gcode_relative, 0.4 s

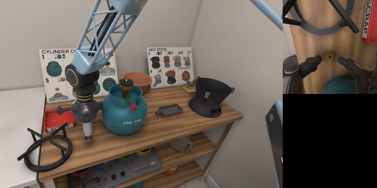R 757 182 44, 0 1 -100, 78 -63 0, 43, tips 0 -34 176, 30 121 160, 0 32 178, -30 120 161. Camera 363 493 552, 39 -76 -52, -85 -52 11

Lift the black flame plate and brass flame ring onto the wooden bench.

G91 G1 X6.6 Y21.7 Z85.2 A1.4 B-3.2 C-8.2 S70.7
M100 (thumb) 0.0 -9.5 0.0
M100 (index) 0.0 0.9 -0.8
M100 (middle) 0.0 10.0 0.1
M100 (ring) 0.0 -0.9 1.3
